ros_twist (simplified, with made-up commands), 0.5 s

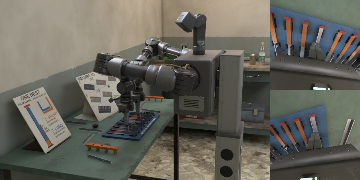R 458 -154 31, 0 0 -100, 6 -100 0, 0. L 447 44 30, 0 0 -100, 6 -100 0, 0. Base. Camera -287 1607 655, 38 -89 -24, -92 -39 -3

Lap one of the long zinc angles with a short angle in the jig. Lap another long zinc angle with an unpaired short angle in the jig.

right_twist: {linear: {x: 0.000, y: 0.000, z: -0.001}, angular: {x: 0.00, y: 0.01, z: 0.00}}
right_gripper: {position: 0.016}
left_twist: {linear: {x: 0.000, y: 0.000, z: 0.000}, angular: {x: 0.00, y: 0.00, z: 0.00}}
left_gripper: {position: 0.016}
cmd_vel: {linear: {x: 0.000, y: 0.000}, angular: {z: 0.000}}
